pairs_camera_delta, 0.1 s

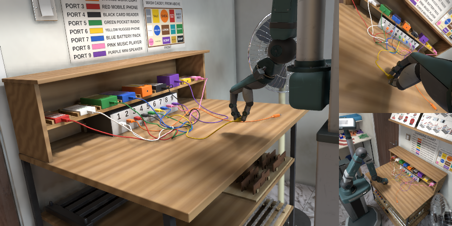R 220 11 939, -2 98 22, -61 -19 77, 5, tips 15 34 124, 24 55 126, 6 54 125. Base. Camera 1117, -8 -96 -25

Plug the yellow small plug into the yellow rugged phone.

position x=+0 y=+0 z=+0 rotation rx=-0.1 ry=+0.0 rz=+0.0 grip=-5 thumb thumb_x=+2 thumb_y=+14 thumb_z=-5 index index_x=-1 index_y=-6 index_z=-2 middle middle_x=-1 middle_y=-7 middle_z=-3 | base forward=+55 left=+0 turn_left=+0.0
